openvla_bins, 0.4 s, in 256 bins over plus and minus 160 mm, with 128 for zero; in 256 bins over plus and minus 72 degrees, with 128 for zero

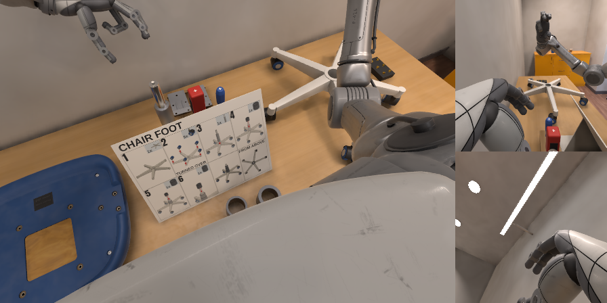R 93 -419 423, -90 39 -21, -8 -60 -80, 46, tips 14 20 134, 26 82 135, 7 82 135, -11 44 71. L -243 -260 538, 49 67 56, -72 67 -16, 83, tips 10 -1 134, 25 -100 135, 7 -100 135, -11 -43 71. Base. Camera 732, 0 -47 -88

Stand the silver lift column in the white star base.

128 128 128 128 128 128 112 128 128 128 128 128 128 128 128 128 128 128 128 128 128 128 128 128 128 205 128 128 128 128 128 128 128 128 128 128 128 128 131 152 128
